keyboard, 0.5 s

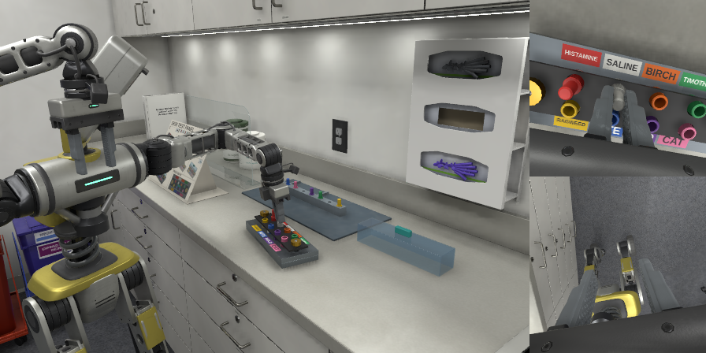R -313 203 740, 0 100 0, -63 0 -77, 47. L 28 534 1228, 14 99 6, 38 0 -92, 11. Base. Camera 610, -1 31 95, 100 4 0

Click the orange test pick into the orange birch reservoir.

L> a1 z15
